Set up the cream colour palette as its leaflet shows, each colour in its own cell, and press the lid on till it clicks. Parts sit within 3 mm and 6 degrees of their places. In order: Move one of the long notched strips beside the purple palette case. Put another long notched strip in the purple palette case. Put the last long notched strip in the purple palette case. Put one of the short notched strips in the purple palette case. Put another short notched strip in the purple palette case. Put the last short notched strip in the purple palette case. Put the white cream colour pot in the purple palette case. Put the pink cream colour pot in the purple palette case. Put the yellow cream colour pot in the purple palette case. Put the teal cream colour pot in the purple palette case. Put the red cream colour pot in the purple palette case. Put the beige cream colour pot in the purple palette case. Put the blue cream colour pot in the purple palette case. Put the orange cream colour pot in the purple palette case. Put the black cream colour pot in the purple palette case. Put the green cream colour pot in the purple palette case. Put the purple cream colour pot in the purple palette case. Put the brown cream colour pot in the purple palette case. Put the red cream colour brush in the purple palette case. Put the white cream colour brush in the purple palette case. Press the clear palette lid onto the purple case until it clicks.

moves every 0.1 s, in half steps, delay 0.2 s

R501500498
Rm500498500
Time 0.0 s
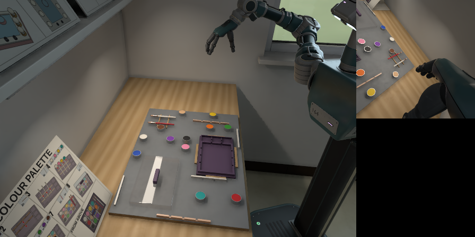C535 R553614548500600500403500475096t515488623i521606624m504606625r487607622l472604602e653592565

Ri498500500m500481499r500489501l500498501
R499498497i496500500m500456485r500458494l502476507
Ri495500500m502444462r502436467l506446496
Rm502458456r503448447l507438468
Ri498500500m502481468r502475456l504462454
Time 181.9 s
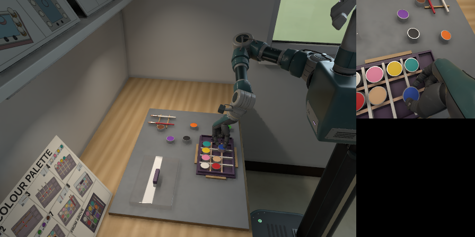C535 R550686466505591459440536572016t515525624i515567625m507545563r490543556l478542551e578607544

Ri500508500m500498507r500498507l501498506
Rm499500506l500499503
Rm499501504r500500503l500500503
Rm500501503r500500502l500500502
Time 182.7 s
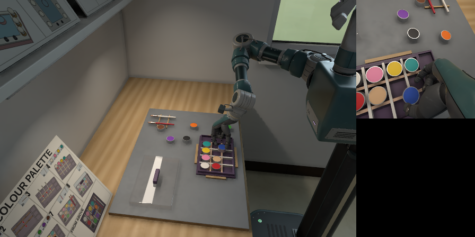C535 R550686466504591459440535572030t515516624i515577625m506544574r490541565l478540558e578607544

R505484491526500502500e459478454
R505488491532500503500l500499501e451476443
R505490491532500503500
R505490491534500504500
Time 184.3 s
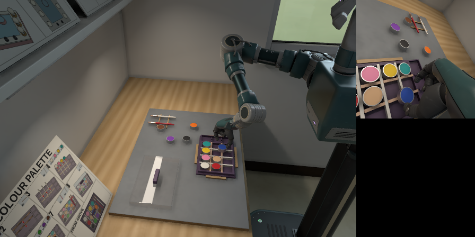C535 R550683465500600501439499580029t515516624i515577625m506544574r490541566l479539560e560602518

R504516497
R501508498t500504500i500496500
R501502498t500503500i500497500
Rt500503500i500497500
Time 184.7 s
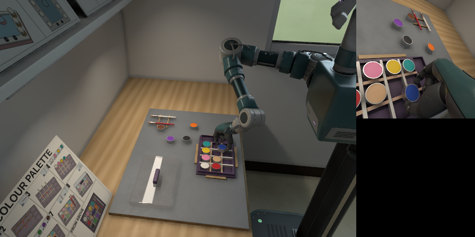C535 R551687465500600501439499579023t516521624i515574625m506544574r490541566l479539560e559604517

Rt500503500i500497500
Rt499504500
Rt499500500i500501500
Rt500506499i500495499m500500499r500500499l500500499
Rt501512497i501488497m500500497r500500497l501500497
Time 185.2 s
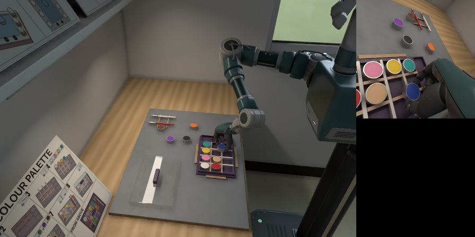C535 R551687465500600501439499579019t515523624i515572625m506544574r490541566l479539560e559604517

Rt502516496i502483496
Rm500500497r500500497l501501497
R501498498t501515496m500500497r500500497l501501497
R498492495m500500497
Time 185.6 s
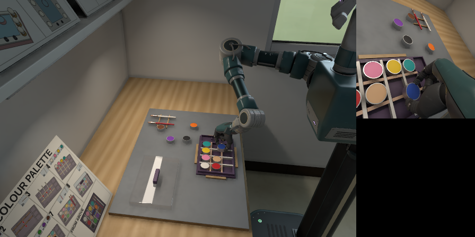C535 R551687465500600501439499579017t516525624i516570625m506544571r490541563l479539557e559604517

R493486492m500500497r500500497l500500498
R483486484m500500497r500500497l500500498
R476490481
R476494481m500500497r500501497l500501498
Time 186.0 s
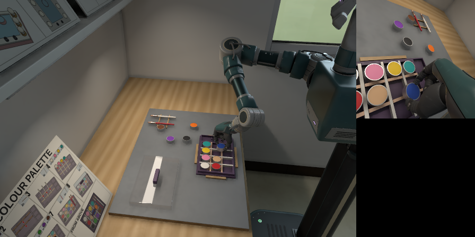C535 R549685463500600501439499579017t516525624i516570625m506544567r490541560l479540554e559603516

R481496485
R489496490
Rm500501498r499501499l500501499
hold
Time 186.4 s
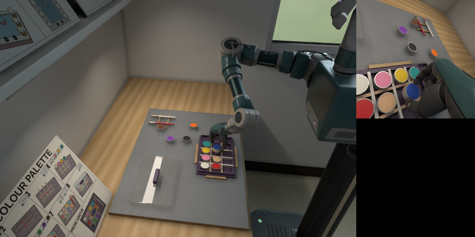C535 R544684461500600501439499579017t516525624i516570625m506544564r490541557l479541552e558602514

R501500498
hold
R502506496
R505512494
R505516494t501515496r500501499
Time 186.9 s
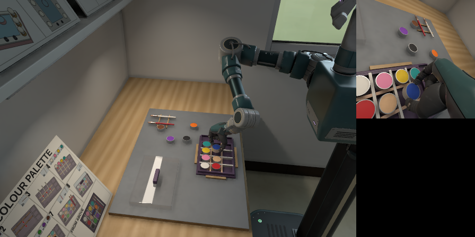C535 R544684460500600501439499579017t516525624i516570625m506545563r490542557l478541551e558602514

R505518496
R504516497
R501512498
R501506498
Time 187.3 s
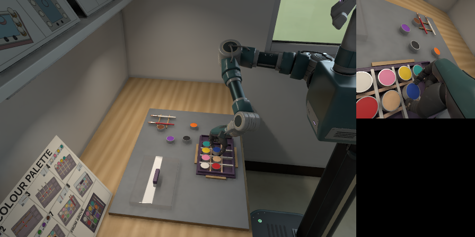C535 R545688460500600501439499579017t516525624i516570625m506545563r490543556l478541551e557605512

hold
hold
Rt501508499i501492499
R503500499502500501500t500499500i500499500
Ri500501500
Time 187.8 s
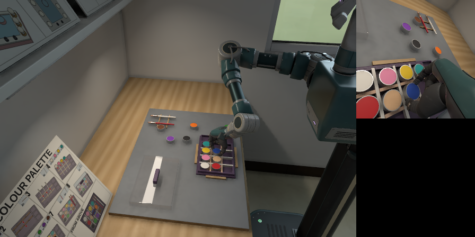C535 R545689460500600501439499579017t516525624i516570625m506545563r490543556l478541551e557605512

Rt500498500i500501500
Rt500498500i500502500
Rt500497500i500502500
Rt499496500i500503500
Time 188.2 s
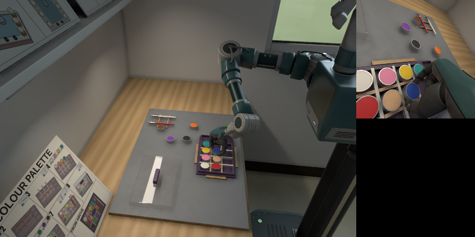C535 R545689460499600502439498579020t516524624i515573625m506545563r490543556l478541551e557605512

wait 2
Rt500498500
Rt500498500i500499500
R501498498
hold
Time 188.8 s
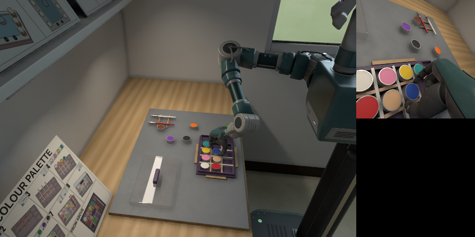C535 R545689460499600502439498579025t515520624i515575625m506545563r490543556l478541551e557605512

R501496498m500500501r500500501l500500501
R502490496t500499500m500499506r500500503l500499503
R502482496i500501500r500499504
R498474504t500498500m500500506r500498507l501498506
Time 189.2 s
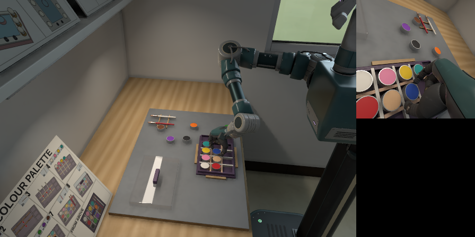C535 R545688460499600502439498579025t515519624i515574625m506544564r490543557l478541552e557605512

R494466515i500502500m500500506l500500504
R484466535t500498500i500502500m500500505r500500503l500500503
R474470559m500500504r500500502l500500502
R466478577r500500502
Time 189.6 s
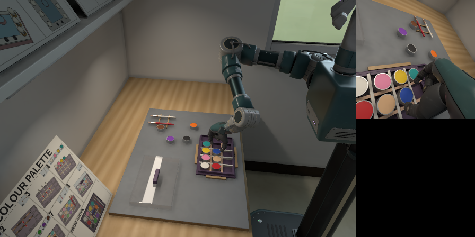C535 R543682463499600502439498579028t515517624i515576625m506544572r490541564l478540557e559600517

R461482588
R459490591l501500501
R459494591500498500500
R459500591l501499501
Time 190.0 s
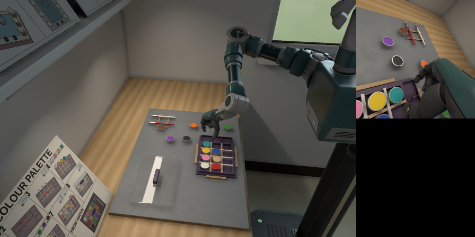C535 R535678481500600501439499580029t515517624i515577625m506544574r490541566l478540559e569595533

R459506591500500500500
R459512587
R464518578
R474520559
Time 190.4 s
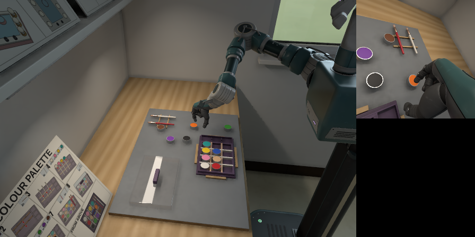C535 R527680501501600501439500579029t515517624i515577625m506544574r490541566l479539560e580595545

R487522534
R494516511
R500508500
hold
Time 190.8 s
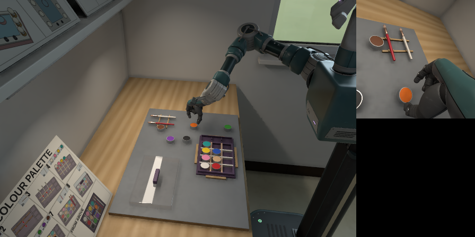C535 R523684510501600501439500579029t515517624i515577625m506544574r490541566l479539560e583597548

hold
R503508499
R503518499
R501526498e492508494
R501528498t500502500i500498500
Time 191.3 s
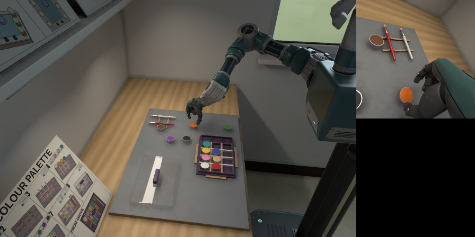C535 R523686510501600501439499579029t515517624i515577625m506544574r490541566l479539560e583599548

R501524498t500504500i500496500
R503516499
R503508499t500504500i500496500
Ri500496500
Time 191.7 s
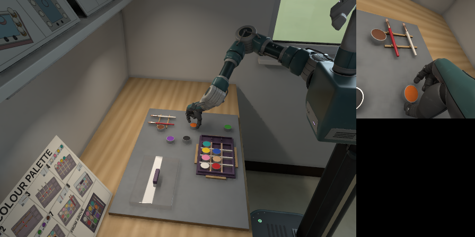C535 R523691510501600501439499579025t515519624i515574625m506544574r490541566l479539560e581600546

Rt500503500
Rt500503500i500496500
Ri500501500
Rt500504499i500495499l500500499
Rt500510498i501489497m500500497r500500497l500500498
Rt501515497i502483496l501500497
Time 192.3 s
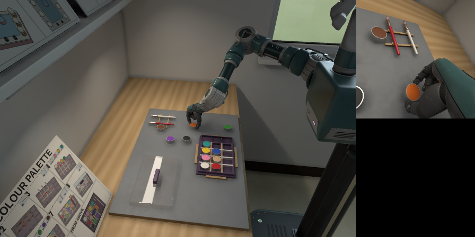C535 R523692510501600501439499579020t515522624i516572625m506544574r490541566l479539560e581601546

R501496498m500500497r500500497
R502488496t501516496m500500497r500500497l501501497
R502476496i501485496m500500497
R507466490m500500497r500500497l500500498
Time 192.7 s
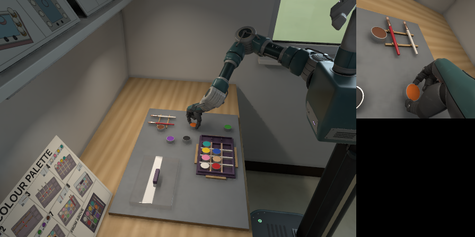C535 R523691510501600501439499579018t515523624i516569625m506544571r490541563l479539557e581600547

R513462480m500500497r500500497l500500498
R528464456
R540470433m500500497r500501497l500501498
R551480416
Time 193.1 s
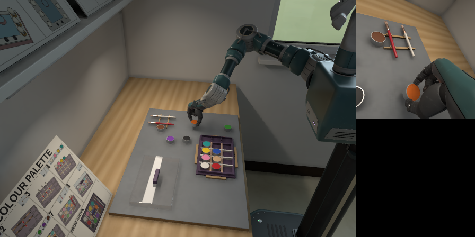C535 R525685507500600501439499579018t515524624i515569625m506544567r490540559l479539554e582597546

R554488411m500500497l500501498
R557496408501500498500e451500447
R555500409i503484496m500501498r499501499l500501499
R551506416
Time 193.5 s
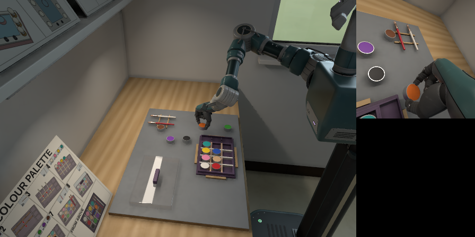C535 R535681490500600501439499579018t515524624i515569625m506544564r490541557l479541552e573597538

R545510427
R533514450
R520514470
R509510487
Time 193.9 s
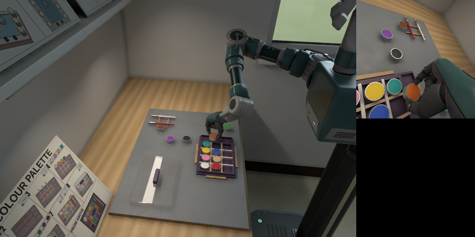C535 R544682474500600502439499579018t515524624i516569625m506545563r490542556l478541551e564600526

hold
hold
hold
R502506496
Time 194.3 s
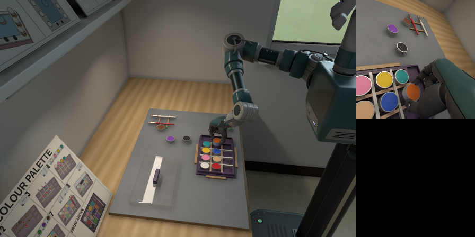C535 R546684471500600502439499579018t515524624i516569625m506545562r490542556l478541551e563601524

R502512496
R502516496
R502516496500502500500
R501514498
R501512498
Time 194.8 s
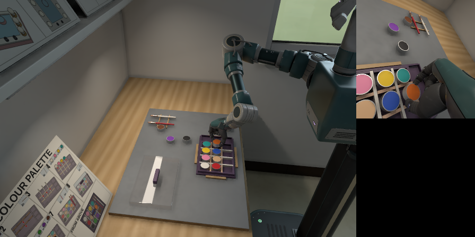C535 R546687471501600502439499579018t515524624i516569625m506545562r490542556l478541551e562603523

hold
hold
hold
Rt501508499i501492499
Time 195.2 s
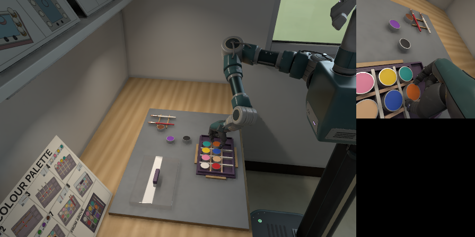C535 R546689471501600502440499580018t515524624i516569625m506545562r490542556l478541551e562604523

Rt500499500i500499500
Ri500501500
Rt500499500i500502500
Rt500499500i500502500
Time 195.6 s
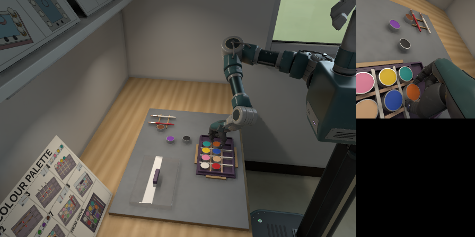C535 R546689471501600501440499580021t515521624i516570625m506545562r490542556l478541551e562604523

Rt500498500i500503500
Rt500497500i500504500
Rt500498500
hold
Ri500502500
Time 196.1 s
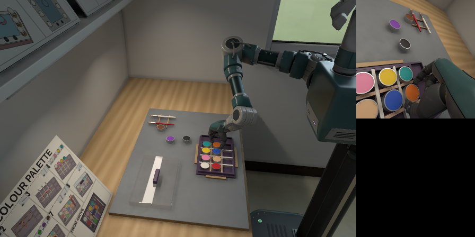C535 R546689471501600501440499580026t515519624i516575625m506545562r490542556l478541551e562604523

Ri500501500
R501498498
hold
R501496498m500500501r500500501l500500501
R503490499t500499500m500499505r500500502l500500503
R503482499m500499506r500498506l500499503
R496472500t500498500i499501500m500500506r500499504l501498505
R484466505m500500506l501499503
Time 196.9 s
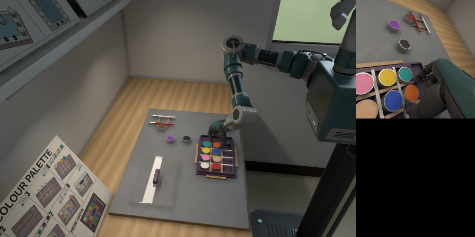C535 R546687471501600501440499580026t515519624i516575625m506544565r490542558l478541553e563603523

R461468514i500502500m500500505r500500502l500500503
R436474523500498500500m500499504l500500502
R415482532i500501500r500500502
R406492537m500500501r500500502l501500501
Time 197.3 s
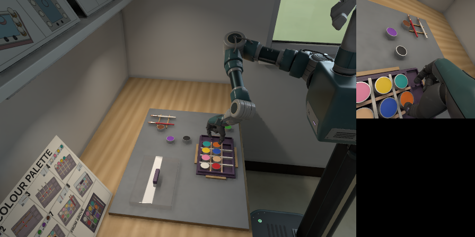C535 R540681473501600501440499580028t515517624i515577625m506544573r490541562l478540557e565598527

R407502535r500500502l501500501
R415512532r500500502
R435518525
R461520514l500499501
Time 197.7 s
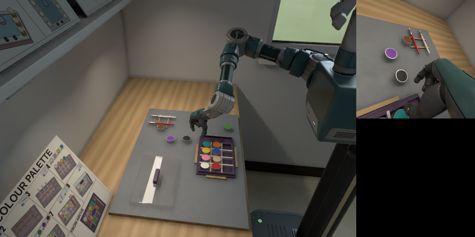C535 R521680481501600501439500579029t515517624i515577625m506544574r490541565l479540559e566598529

R485516503
hold
R501502498
hold
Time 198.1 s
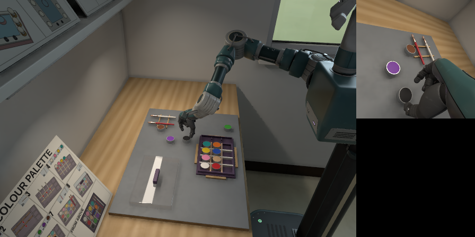C535 R514684484501600501439500579029t515517624i515577625m506544574r490541566l478539560e566600529

hold
R501508498
R503518499
R503526499
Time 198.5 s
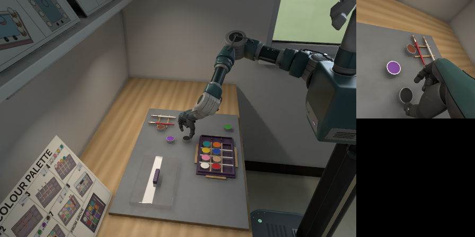C535 R513685484501600501439499579029t515517624i515577625m506544574r490541566l478539560e566600528

R501528498499500502500t500502500i500498500
R501526498t500505500i500496500
R503518499i500496500
Rt500504500i500496500
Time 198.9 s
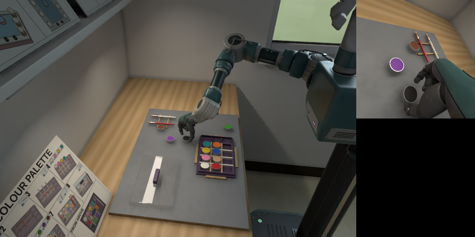C535 R513690485500600501439499579026t515518624i515575625m506544574r490541566l478539560e565604528

Rt500503500i500496500
Rt500503500i500496500
Rt500503500i500496500
Rt499500500i500499500
Rt501506499i501494499m500500499r500500499l501501499
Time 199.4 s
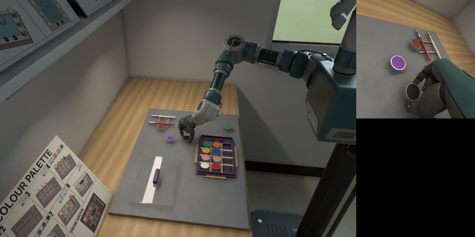C535 R514692485500600501439499579020t515523624i515571625m506544574r490541566l478539560e565604528

Rt501513497i502487497m500500497r500500497l501500497
Rt502517496i502484496
Rt501516496m500500497r500500497l501500497
R501488498t501517496i501483496m500500497r500500497l501500497
R502474496t501516496i502483496m500500497e502482501
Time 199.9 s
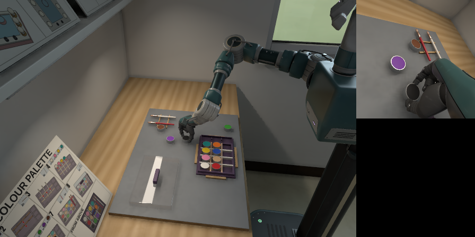C535 R514692485500600501439499579017t515524624i516570625m506544571r490540563l479539557e565604528

R511458488m500500497r500500497l500500498e501472498
R522450475m500500497r500501497l500500498
R541452452
R559460431m500500497r500501498l500501498
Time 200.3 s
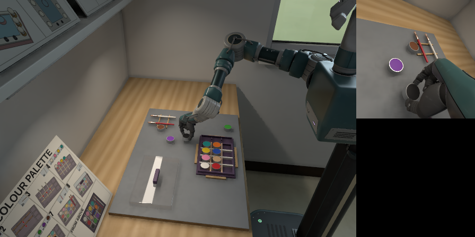C535 R515686483500600501439499579017t515524624i516569625m506544568r490540560l479539554e565599528

R569472416
R572482414
R574490410501500498500m500501498r500501498l500501499
R574496410
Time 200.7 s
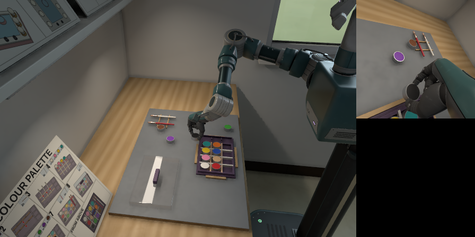C535 R526678469500600501439499579017t515524624i516569625m507544564r490541557l479540552e561597519

R574502410
R573510412
R570518419e478522412
R562526429e485504408
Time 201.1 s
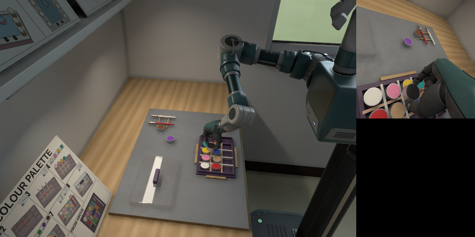C535 R541678450500600501439499579018t515524624i516569625m507545563r490542556l478541551e555601503

R541528452e492498430
R521524473e496508464
R507514490
hold
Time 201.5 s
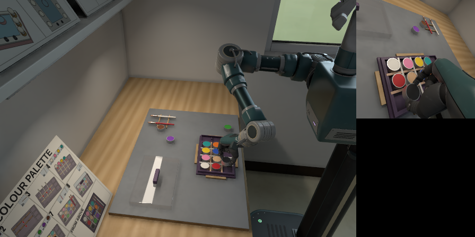C535 R552683437499600501439499579018t515524624i516569625m507545563r490542556l478541551e552602489

hold
hold
R504506497
R504514497501500503500
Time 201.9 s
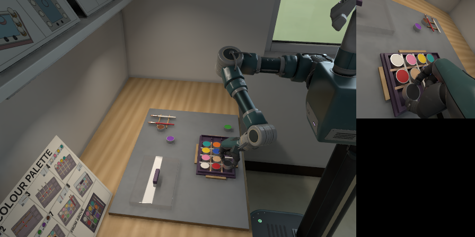C535 R552684437500600501439499579018t515524624i516569625m507545563r490542556l478541551e552603488

R504518497
R503516499
R501514498
R501512498
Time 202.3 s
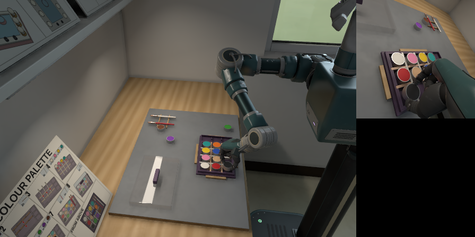C535 R552687437499600501439498579018t515524624i516569625m507545563r490542556l478541551e552605487

hold
hold
R503492499
R503482499
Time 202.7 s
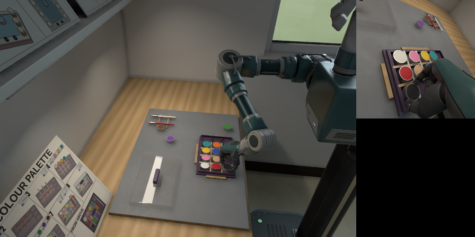C535 R552688437499600501439498579018t515524624i516569625m507545563r490542556l478541551e552606487

R501476498
R501476498
hold
R503494499
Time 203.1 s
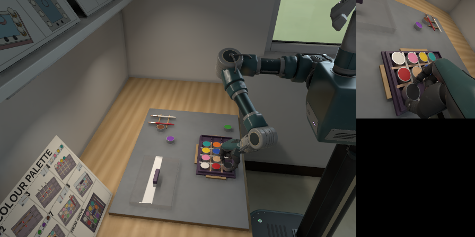C535 R552685437499600501439498579018t515524624i516569625m507545563r490542556l478541551e552603488

hold
hold
R501504498502502501500
R501510498
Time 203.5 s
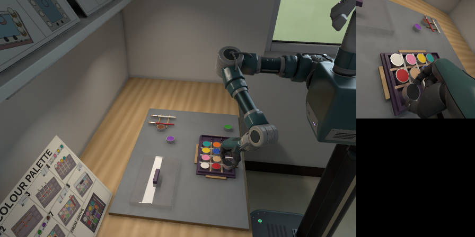C535 R552684437499600501439498579018t515524624i516569625m507545563r490542556l478541551e552603488

R503514499503500499500t503517496r499501500l500501500
R503512499
R502510496e499514502
R502506496e499522506
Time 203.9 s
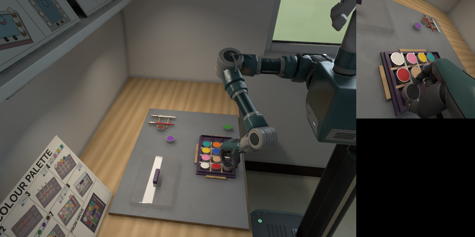C535 R552686437499600503439497579018t516524624i516569625m507545563r490543556l478542551e552604486

R502504496e499516506
R503502499t500516496
R501502503
R501502503
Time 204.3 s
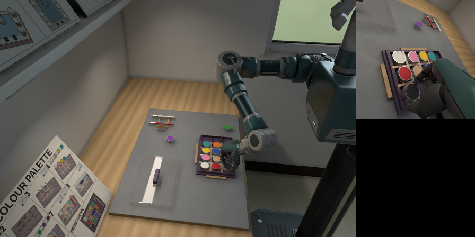C535 R553687436499600503439497579018t517524624i516569625m507545563r489543556l478542551e552607487

R499504502
R499504497
hold
R505500496
